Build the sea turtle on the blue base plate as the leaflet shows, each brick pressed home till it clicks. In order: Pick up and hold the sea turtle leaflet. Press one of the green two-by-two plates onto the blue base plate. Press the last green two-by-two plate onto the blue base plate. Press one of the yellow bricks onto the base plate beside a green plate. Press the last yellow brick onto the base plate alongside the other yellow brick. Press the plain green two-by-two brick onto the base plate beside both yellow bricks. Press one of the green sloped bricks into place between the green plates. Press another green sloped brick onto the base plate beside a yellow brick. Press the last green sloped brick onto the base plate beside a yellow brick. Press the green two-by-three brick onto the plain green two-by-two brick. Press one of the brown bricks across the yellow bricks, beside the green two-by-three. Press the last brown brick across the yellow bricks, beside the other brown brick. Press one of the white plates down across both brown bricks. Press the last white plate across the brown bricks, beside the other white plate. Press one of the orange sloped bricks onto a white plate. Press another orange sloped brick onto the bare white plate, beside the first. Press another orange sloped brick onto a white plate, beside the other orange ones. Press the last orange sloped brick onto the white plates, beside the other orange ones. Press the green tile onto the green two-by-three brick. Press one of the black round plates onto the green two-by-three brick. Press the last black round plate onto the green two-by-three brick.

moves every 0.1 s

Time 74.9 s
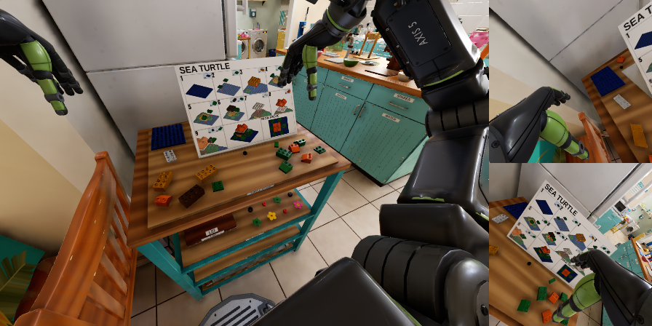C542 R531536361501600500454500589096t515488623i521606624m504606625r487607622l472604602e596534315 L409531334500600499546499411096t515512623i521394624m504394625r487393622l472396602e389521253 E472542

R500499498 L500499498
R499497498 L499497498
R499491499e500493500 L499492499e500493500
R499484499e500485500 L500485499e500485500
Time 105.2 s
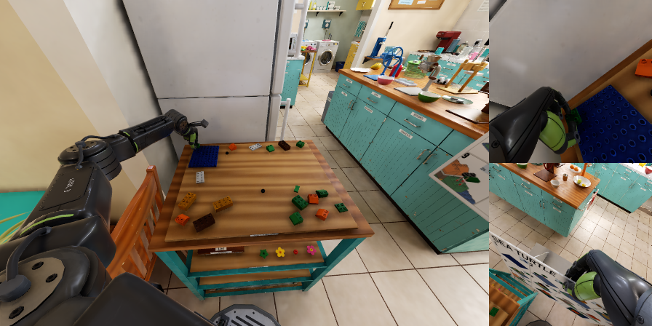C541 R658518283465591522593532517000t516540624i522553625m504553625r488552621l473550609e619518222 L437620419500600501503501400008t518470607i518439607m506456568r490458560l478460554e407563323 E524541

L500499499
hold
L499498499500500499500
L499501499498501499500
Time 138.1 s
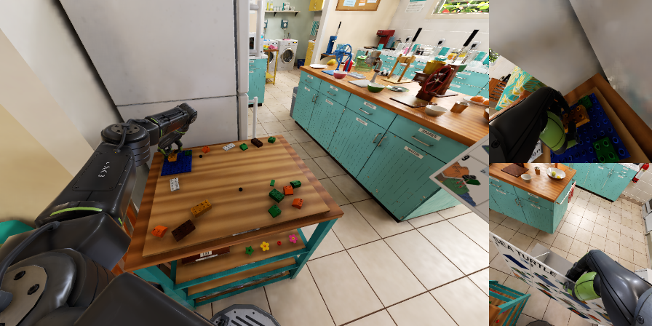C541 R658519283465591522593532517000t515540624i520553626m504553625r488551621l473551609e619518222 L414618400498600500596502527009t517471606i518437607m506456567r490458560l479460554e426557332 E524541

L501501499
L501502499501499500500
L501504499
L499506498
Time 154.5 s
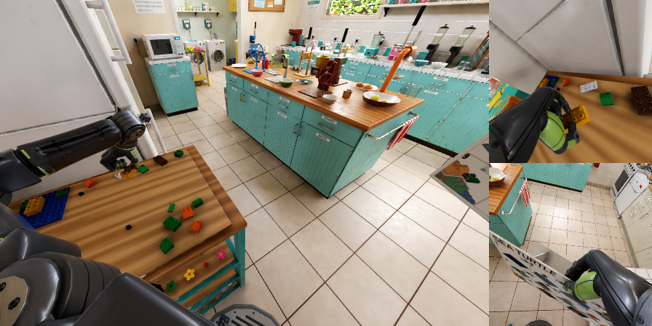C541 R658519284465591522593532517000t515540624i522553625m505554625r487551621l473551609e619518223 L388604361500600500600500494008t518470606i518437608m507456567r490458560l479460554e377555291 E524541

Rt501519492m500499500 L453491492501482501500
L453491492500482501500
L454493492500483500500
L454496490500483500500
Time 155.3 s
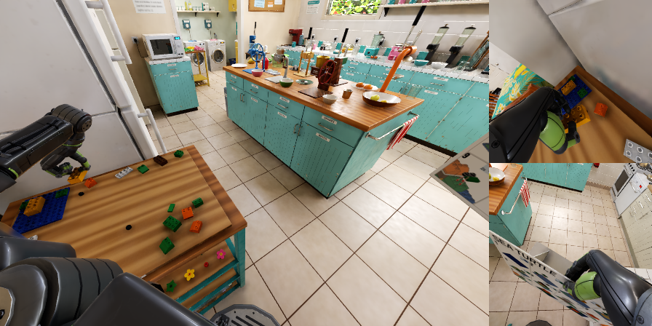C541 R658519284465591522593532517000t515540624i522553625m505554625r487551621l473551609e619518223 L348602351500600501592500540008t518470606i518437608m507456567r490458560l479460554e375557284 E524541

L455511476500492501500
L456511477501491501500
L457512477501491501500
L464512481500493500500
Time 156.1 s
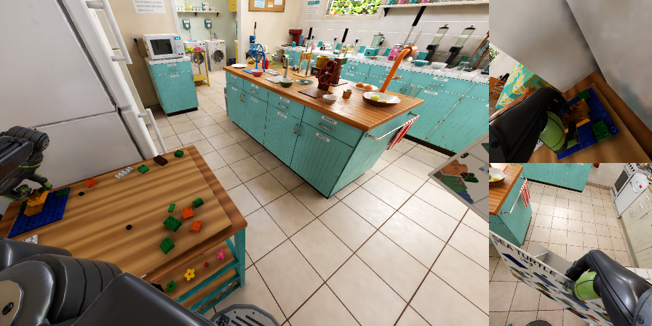C541 R658518284465591522593531517000t515540624i522553625m505554625r487551621l473551609e619518223 L321613337499600501583500555008t517470607i518438608m507456566r490458559l479459553e374558281 E524541

Lm500500501r500500501l500501501
L501499500
hold
hold
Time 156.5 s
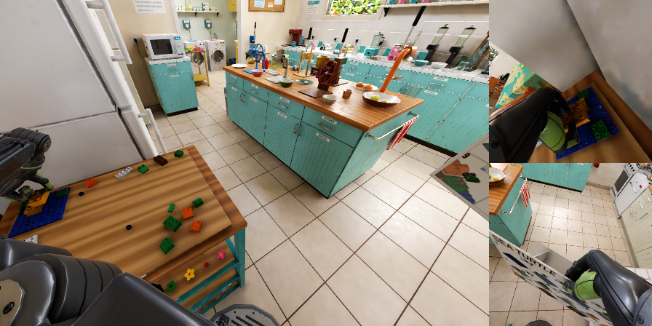C541 R658519284465591522593531517000t515540624i522553625m505554625r487551621l473551609e619518223 L321614338499600501583501555008t517470607i518438607m507456567r490459560l478460554e374558281 E524541

L500502501501499499500
L500506502502498499500
L500510501
L500511500
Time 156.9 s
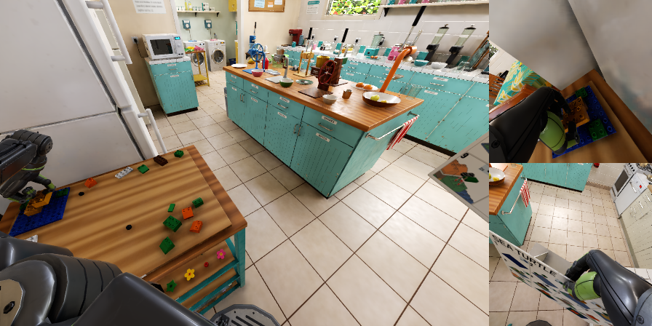C541 R658519284465591522593531517000t515540624i522553625m505554625r487551621l473551609e619518223 L321617338500600502582499557008t517470607i518438607m507456567r490459560l478460554e374558282 E524541

L501509499
L501505499
L500502498
L499500498
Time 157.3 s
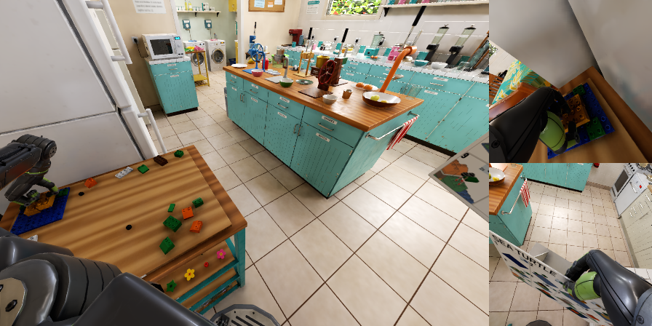C541 R658519284465591522593531517000t515540624i522553625m505554625r487551621l473551609e619518223 L321620338500600502582499557008t517470607i518438607m507456567r490459560l478460554e374558283 E524541

hold
hold
hold
hold
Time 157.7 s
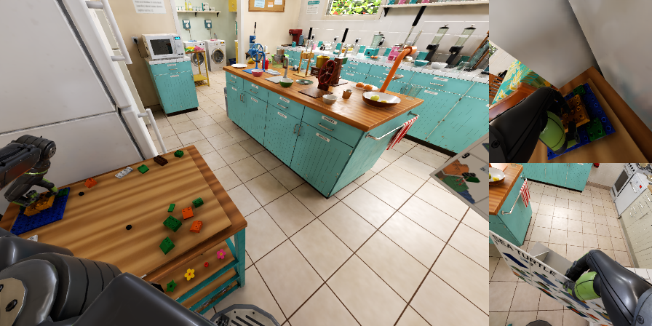C541 R658519284465591522593531517000t515540624i522553625m505554625r487551621l473551609e619518223 L320620338500600502582499557008t517470607i518438607m507456567r490459560l478460554e374558282 E524541

hold
L501498500
Rt502519492i498485494m500498499r501496498
hold
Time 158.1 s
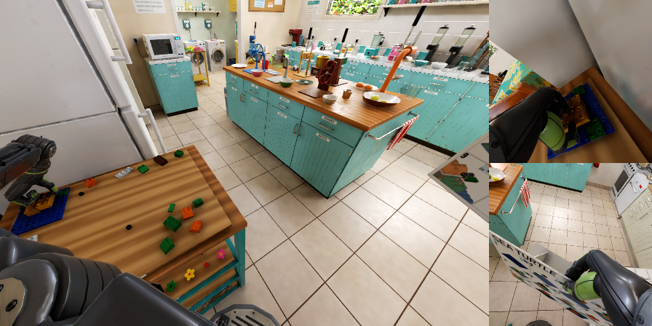C541 R658519284465591522593531517000t516540624i522553625m505554625r487551621l473551609e619518223 L321620338500600502582499557008t517470607i518438607m507456567r490459560l478460554e374558283 E524541

L501499499
hold
hold
L499499499
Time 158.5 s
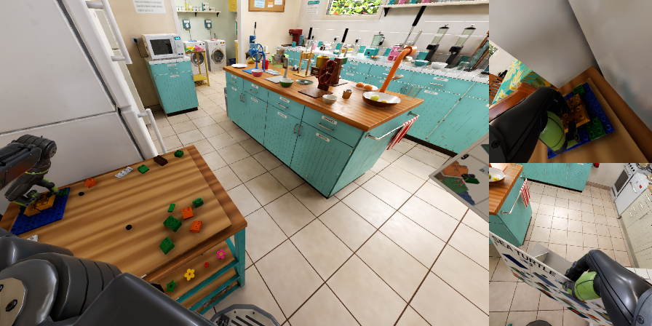C541 R658519284465591522593531517000t516540624i522553626m505554625r487551621l473551609e619518223 L321620338500600502582499557008t517470607i518438607m507456567r490459560l478460554e374558282 E524541

L499499498499500499500
L500498499
L501498500500500500500
L501499500
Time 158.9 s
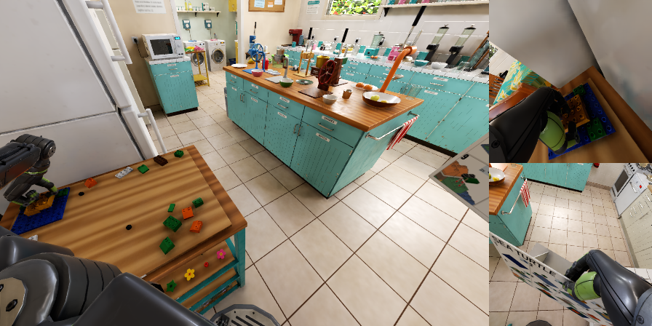C541 R658519284465591522593531517000t516540624i522553626m505554625r487551621l473551609e619518223 L321620338500600502582499557008t517470607i518438607m507456567r490459560l478460554e375557283 E524541

L500500498
L499501498
L500502499
hold
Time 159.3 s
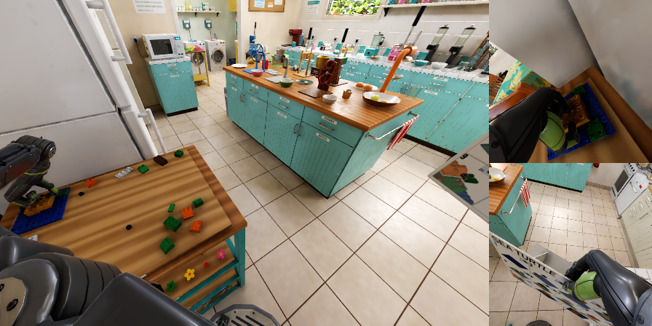C541 R658519284465591522593531517000t516540624i522553626m505554625r487551621l473551609e619518223 L320620338500600502582499557008t517470607i518438607m507456567r490459560l478460554e375557283 E524541

L501500500
L500500500
L500501499i501503500m500500501
hold
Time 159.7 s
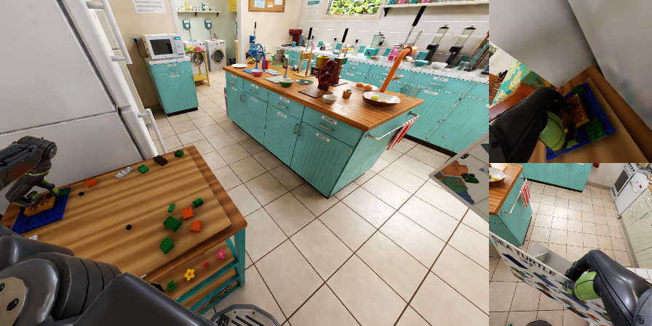C541 R658519284465591522593531517000t516540624i522553626m505554625r487551621l473551609e619518223 L320621338500600502582499557008t516470607i518438607m507456567r490459560l478460554e375557283 E524541

hold
Lt501498499i500503499
Lm500500499
hold
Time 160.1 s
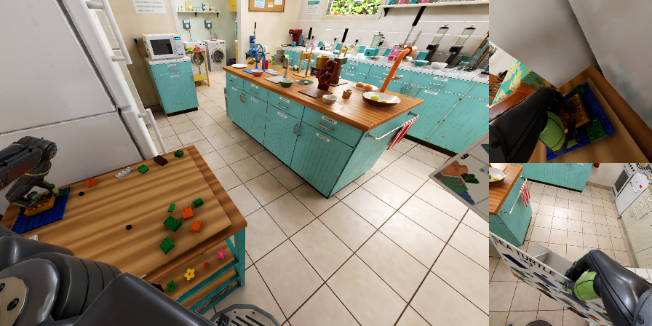C541 R658519284465591522593531517000t516540624i522553626m505554625r487551621l473551609e619518223 L320621338500600502582499557008t516470607i518438607m507456568r490459560l478460554e374557283 E524541

L500499499t501500500i500501500m500500499
L500497499t500502500i500499500m500500501
L500494499t500504501i500497500
L500491499t500505501i500496500
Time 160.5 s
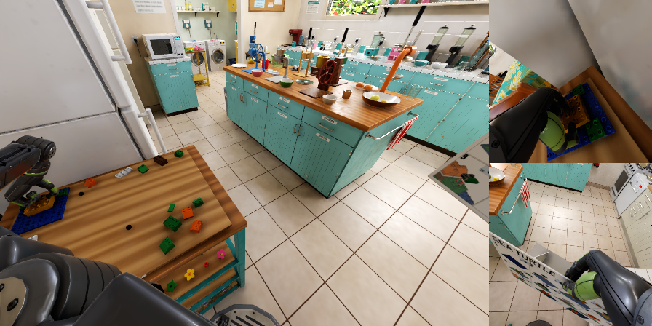C541 R658519284465591522593531517000t516540624i522553626m505554625r487551621l473551609e619518223 L320620338500600502582499557009t516471607i518437607m507456568r490459560l478460554e375557283 E524541

L501493499t500503500i499496500m500500503r500500502l500500502
Li499497500m500500504r500501504l501501503
L500499499m500500504r500501505
Lt501499499m500500503r500501503l501501502
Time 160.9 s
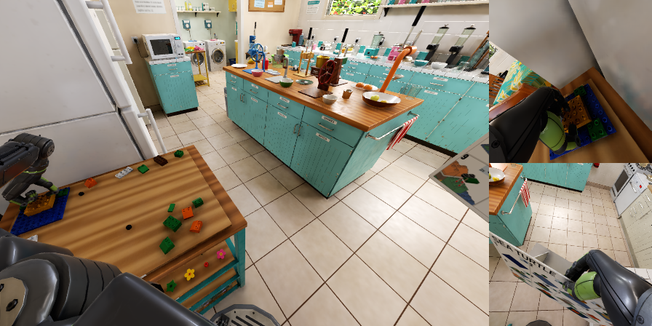C541 R658519284465591522593531517000t516540624i522553626m505554625r487551621l473551609e619518223 L320619338500600502582499557015t516475607i517432608m507456572r490459564l479461557e374557283 E524541

Lt501494499i500505500m500500502r500500502l500500503
L500499500499500500500l500500502
L499499501498500500500i501505500
Li500505500
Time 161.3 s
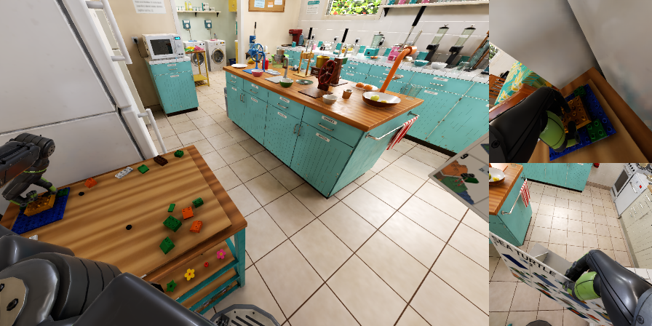C541 R658518284465591522593531517000t516540624i522553626m505554625r487551621l473551609e619518223 L320619338500600500582500557008t517469606i518437608m507456574r490460566l479461559e375557284 E524541

Li500505500
Lt500498500i501505500
Lt500497500i501505500
Lt500496500i501505500
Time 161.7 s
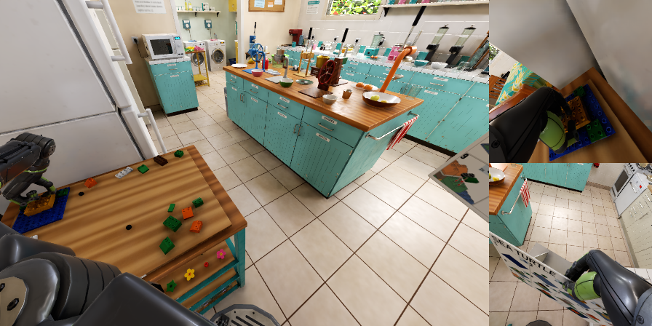C541 R658519284465591522593531517000t516540624i522553626m505554625r487551621l473551609e619518223 L320619338500600500582500557002t517467606i519443608m507456574r490460566l479461559e375557284 E524541

Lt500496500i500505500
Lt500497500i500505500
Rt500520492i497485493r501497499 Lt500497500i500503500
Lt500497500
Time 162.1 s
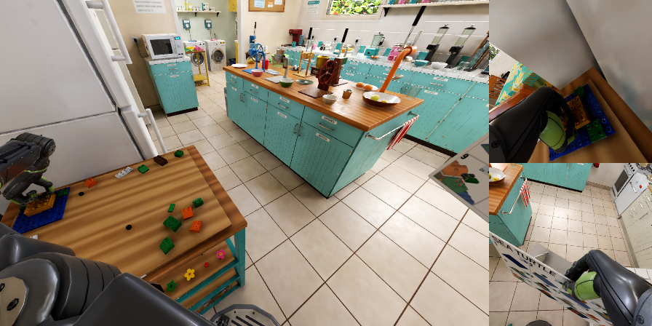C541 R658519284465591522593531517000t516540624i522553626m505554625r487551621l473551609e619518223 L320619338500600500582500557000t517463606i519448608m507456574r490460566l479461559e375557284 E524541

L500502499t500496500
Ri501488495 L500505499t500496500
L500506500t500495500
L501506500t500499499i500503499l500500499
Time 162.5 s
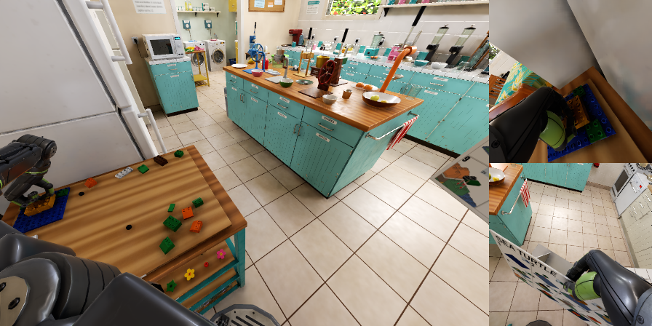C541 R658519284465591522593532517000t514540624i520553626m505554625r487551621l473551609e619518223 L320620338500600500582500557000t517460607i519448607m507456574r490460566l479461559e375557285 E524541

Rt502520492i500486494 L501508500t501496497i501506497m500500497r500500498l500500498
L500510500t501494495i501508496r500500497l501500497
L500511501t501493496m500500497
Ri498485493 L501510502m500500497r500500497l501499497
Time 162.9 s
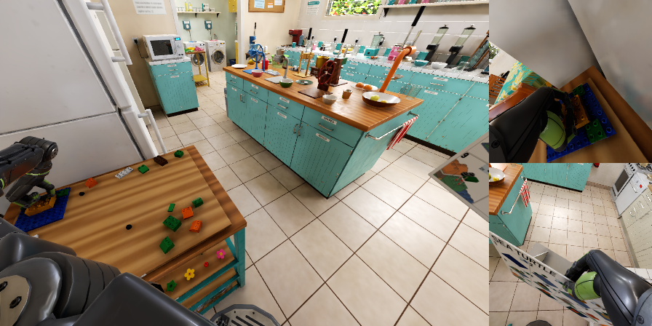C541 R658519284465591522593532517000t515540624i522553626m505554625r487551621l473551609e619518224 L319621338500600500582500557000t518460604i522451605m507456571r490460563l479461557e375557286 E524541

L500511502i497504499m500500497r500500497
L500513502m500500497l500500498
Li498505499m500500497r499500497l500500498
L499513497499500499500m500500497l500500498
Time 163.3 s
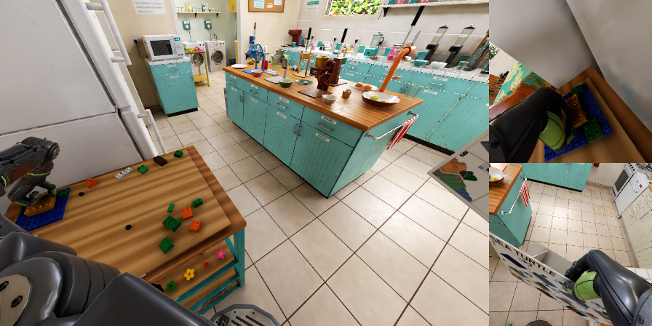C541 R658519284465591522593532517000t515540624i523552625m505553625r487551621l473551609e618518224 L319621339499600501582501557000t516460604i520450605m507456567r490460560l479461554e375557287 E524541

Lt502493499m500500497r500499497l500499498
Li501506499r500499498
L499513498m500499498l500499499
Lr500499499l500499499
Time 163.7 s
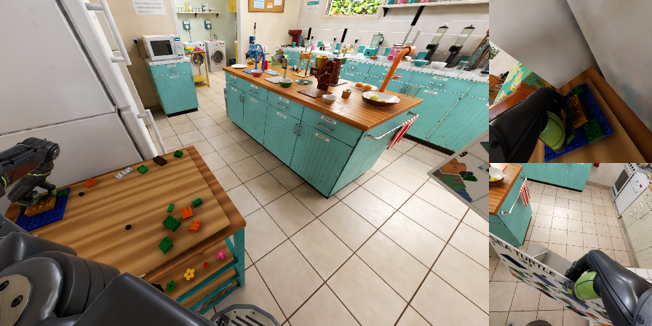C541 R658519284465591522593532517000t515540624i523552625m505553625r487551621l473551609e618518224 L318622339498600501582501557000t517460604i520450605m507456564r490459557l479459552e374557287 E524541

L499510499l500499499
L499501499i500506499r500499499
L499489499r499499499
L498476499t502493497
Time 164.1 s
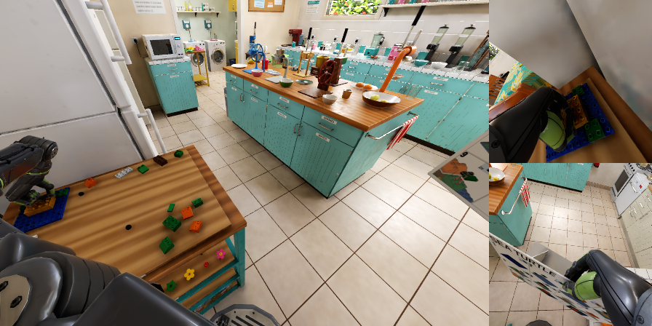C541 R658519284465591522593532517000t515540624i523552625m505553625r487551621l473551609e619518223 L319621338499600500582500557000t517460605i520450607m507455563r490458556l478458551e375557285 E524541

L500469499t502493496i501506496
L501479498r500499500
Rt502521491m500499500r501496498
Lt502492496
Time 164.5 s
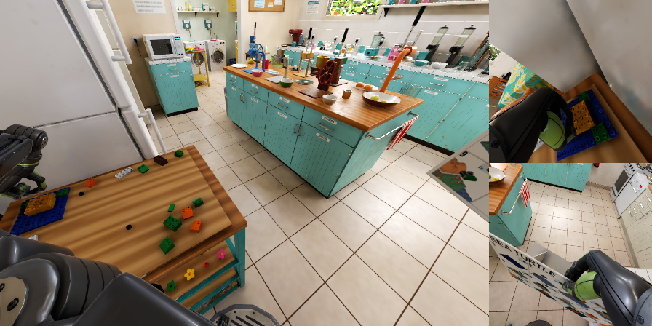C541 R658519284465591522593532517000t516540624i523552625m505553625r488551621l473551609e619518223 L319612338500600500582500557000t516460606i519450607m507455563r490457556l478458551e374557284 E524541

hold
Lt501497499i500502499m500499498r500499498l500499499
Lt501499499i500501499m500500501r500500501l500500501
L506498503500501500500t501501500i500498500
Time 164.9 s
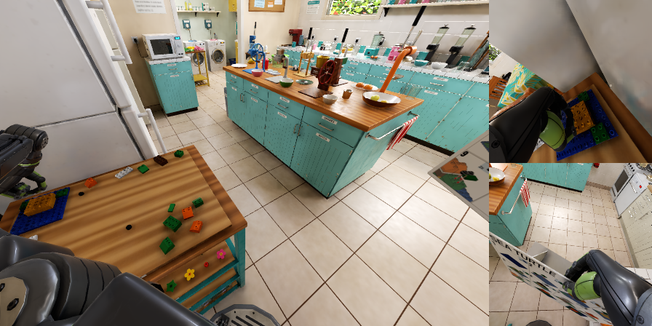C541 R658518284465591522593531517000t516540624i523552625m505554625r488551621l473551609e619518223 L319612338500600500582500557000t516460606i519450607m507455562r490457555l478458551e375557283 E524541

L515498510500502500500t501506501i499491501m500503504r500500503l501503503
L527498519500506500500t500512501i498484501m499501508r500502507l501502506
L537498526500510500500t500511499i498485500m499500509r500503508l501502507
L542498530500512500500t500509500m500500506
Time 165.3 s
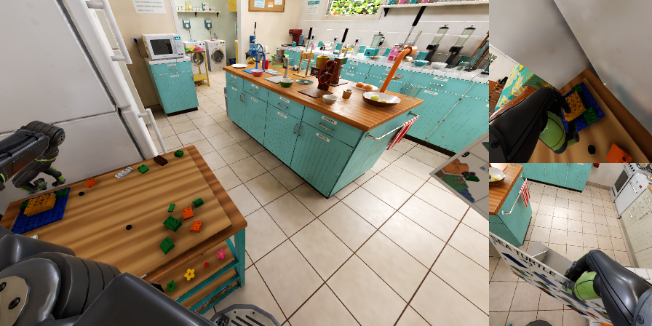C541 R658518284465591522593531517000t516540624i523552625m505554625r488551621l473551609e619518223 L330612346500600500587500549010t517471606i518435608m506457571r490459563l479461557e375556285 E524541

L544499531500512500500t500504500m500500504r500501503l500500502
L544499531500512500500l500500501
L543498531500511500500
L543498531500511499500
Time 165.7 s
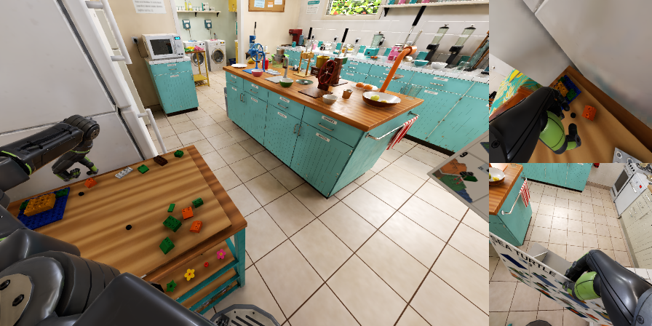C541 R658519284465591522593531517000t516540624i523552625m505554625r488551621l473551609e619518223 L349612360499600500594501533015t517474606i517431608m506457574r490460566l478461559e378555291 E524541

L544499532501511499500
L543499532501511500500
L543498531500511500500e517495524
Re500499499 L543498530500511500500e518493525
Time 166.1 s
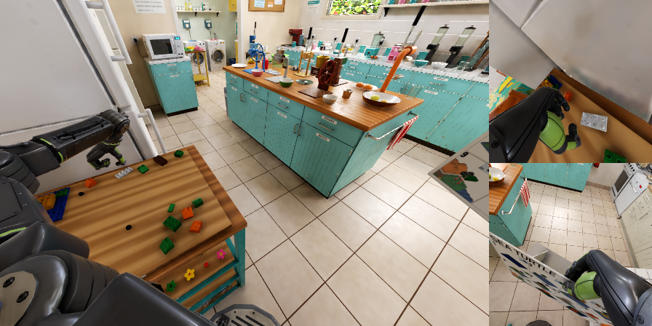C541 R658519284465591522593532517000t516540624i523552625m505554625r488551621l473551609e619518223 L368612374499600500598501517015t517475606i517431608m506457574r490460566l478461559e384554302 E524541

L543498531500512500500e520495525
L542498531500511499500e523496526
L543498531500511499500e525496525
L543498531501511500500e527498526
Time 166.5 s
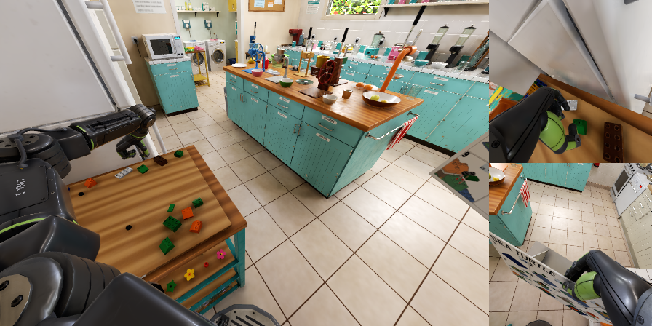C541 R658519283465591522593531517000t516540624i523552625m505554625r488551621l473551609e619518223 L386611387500600500600500500015t517475606i517431608m506457574r490460566l478461559e394551313 E524541

Rt502521491i497486494m500498499r500497499 L543499531501512500500e529498525
L543499531500512500500
L543499531500512500500
L539500528501510500500
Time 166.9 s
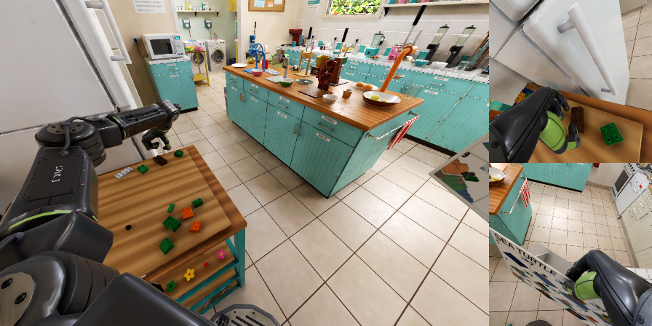C541 R658518283465591522593532517000t516540624i521553626m505553625r487551621l473551609e619518222 L405611401500600500598500483015t517475606i517431608m506457574r490460566l478461559e408551323 E524541

L532501523501509500500
L521503515500506500500
L511506507
L503506502
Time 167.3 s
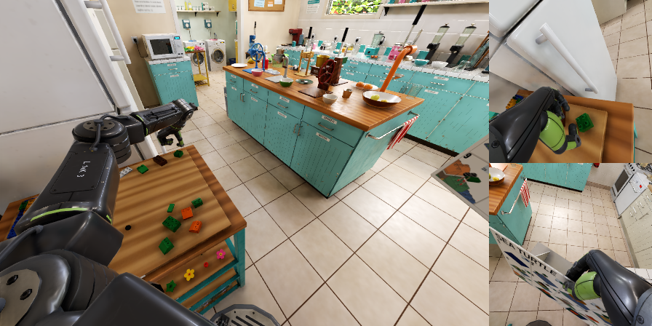C541 R658519283465591522593532517000t516540624i521553626m505553625r487551621l473551609e619518222 L415613408499600499597500474015t517475606i517431608m506457574r490460566l478461559e417553328 E524541

L500503500
hold
hold
hold
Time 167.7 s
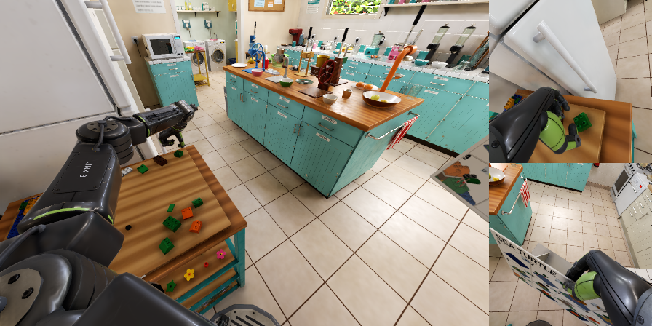C541 R658518283465591522593532517000t516540624i521553626m505553625r487551621l473551609e619518222 L416614409500600500597500474015t517475606i517431608m506457574r490460566l478461559e418554329 E524541

hold
hold
L498499499
hold
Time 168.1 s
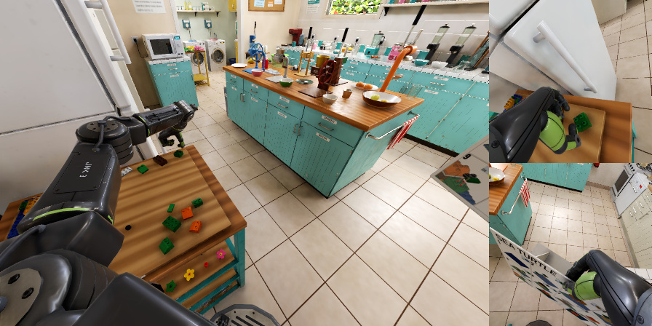C541 R658519283465591522593532517000t516540624i521553626m505553625r487551621l473551609e619518222 L416614409500600500597500474015t517475606i517431608m506457574r490460566l478461559e418553329 E524541

hold
L500500499
L501508500
L502516501501501499500
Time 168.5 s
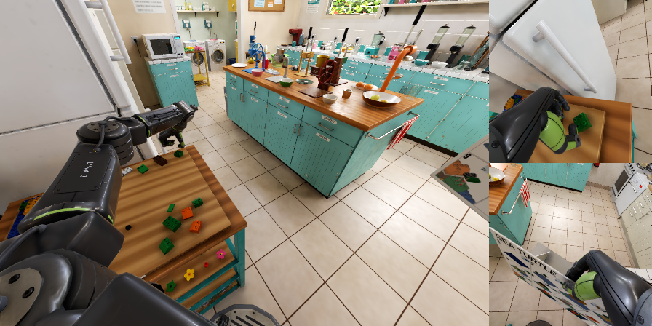C541 R658519283465591522593532517000t516540624i521553626m505553625r487551621l473551609e619518222 L416615409500600500597500474015t517475606i517431608m506457574r490460566l478461559e418554329 E524541

L501517500
L500515499
L500510499
L500506499
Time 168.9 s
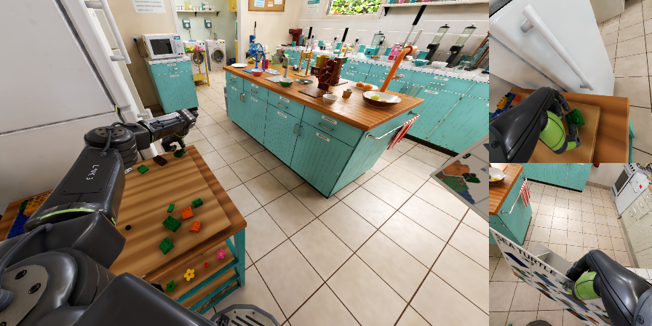C541 R658519283465591522593532517000t516540624i521553626m505553625r487551621l473551609e619518222 L416623409500600500596500473015t517475606i517431608m506457574r490460566l478461559e419558329 E524541

hold
hold
hold
Lt500495500i500505500
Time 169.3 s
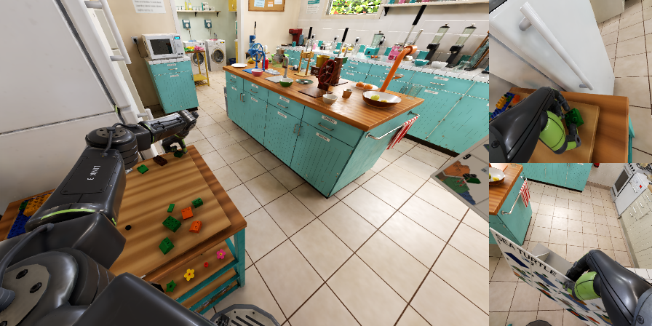C541 R658519283465591522593532517000t516540624i521553626m505553625r487551621l473551609e619518222 L416623409500600501596500473015t517475606i517431608m506457574r490460566l478461559e419558329 E524541

L499499499
Li501505500
Li501505500
Lt500499500i500505500
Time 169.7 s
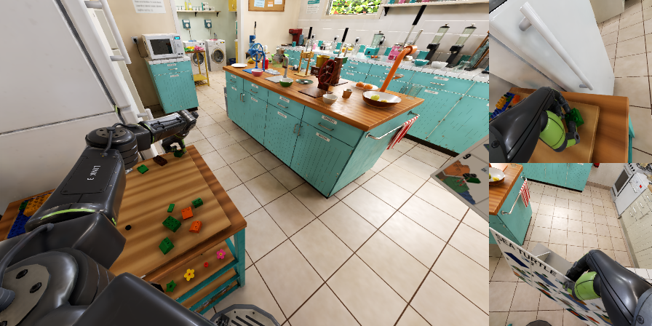C541 R658519283465591522593532517000t516540624i521553626m505553625r487551621l473551609e619518222 L416623409500600501596500473008t517470607i518436608m506457574r490460566l478461559e419558329 E524541

Lt500502499i500501499
Lt500499498i500502498m500500498r500499498l501500498
Lt500500499i500501499m500500497r500500497
Lt501498500i501503500m500500497r500500497l501500497
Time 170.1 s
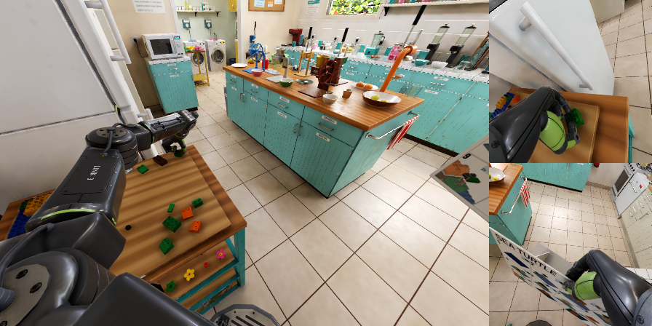C541 R658519283465591522593532517000t516540624i521553626m505553625r487551621l473551609e619518222 L416623409500600501596500473008t517471606i518438607m506457573r490460564l479461558e419558329 E524541

L499500499m500500497r500500497
L499501499m500500497l500499498
Lr500499498
Rt501520491i499486494 Li500503498m500499498l500499499
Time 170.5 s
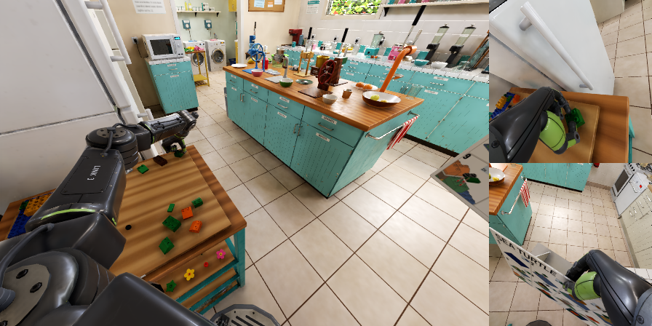C541 R658519283465591522593532517000t516540624i521553626m505553625r487551621l473551609e619518223 L416624410500600501596500473007t518470607i518438608m506457569r490459561l479460555e419558330 E524541

Lt500498498i500504498r500499498l500499499
Lt500497498m500499498l500499498
Lm500500497r500499498
Lt501496498i501505498r500499498l500499498
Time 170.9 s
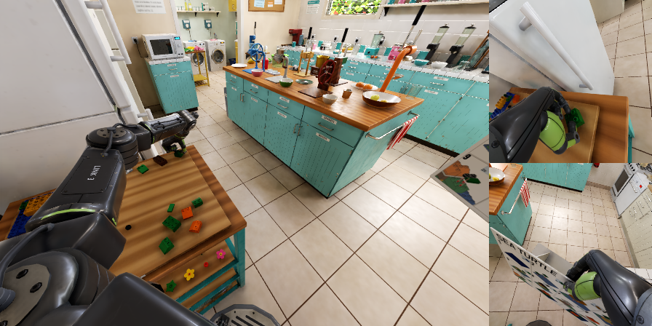C541 R658519283465591522593532517000t515540624i520554626m505553625r487551621l473551609e619518223 L416624410500600501596500473008t517470607i518438608m506456566r490458559l478459553e419558329 E524541

Lm500500497r500499498
Lr499499498l500500498
L499495499m500499498
L500485497e497491500
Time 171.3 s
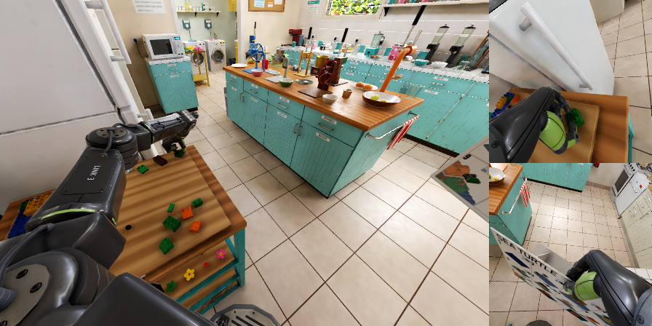C541 R658519283465591522593532517000t515540624i520554626m505553625r487551621l473551609e619518222 L416623409500600501596500473008t518470607i518438608m506455563r490457557l478459551e419558329 E524541

L501477493500497500500t500498498i501505498r500500499e494486498
L503474486500491500500t500499499i501503499m500501501r500500501l501500501e496485498
L506474481500486500500m500501503r500501502l501500502e497489498
L508474478500484500500m500501504r500501503e498489499
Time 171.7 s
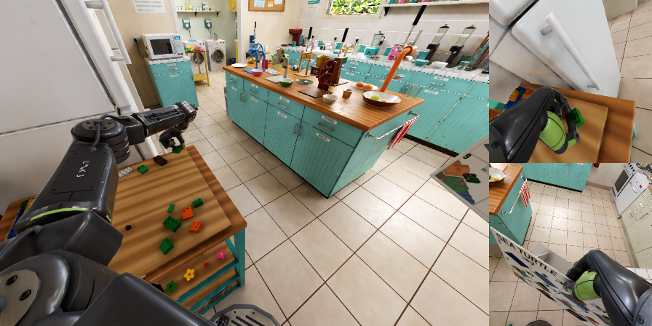C541 R658519283465591522593532517000t515540624i520554626m505553625r487551621l473551609e619518222 L418613405500600501599500485007t518470607i518438608m506456564r490458558l478459552e416552328 E524541

L507476478499485500500i500504498l500501502
L506477479499485500500
L506481482499487500500t499498498m500500499r500500499
L505485486499491500500i501505497l501499499
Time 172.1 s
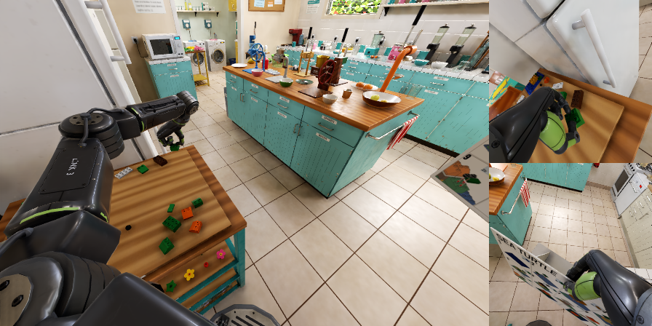C541 R658519283465591522593532517000t515540624i520554626m505553625r487551621l473551609e619518222 L421604397500600501600500504007t518470607i518438608m506456567r490458560l478460554e415548327 E524541

L502490491499495500500i501505498m500499498r500499498
L500495496t500500499i501503498r500500499
Lm500500501r500500501l500500501
Lm500501502l500501501
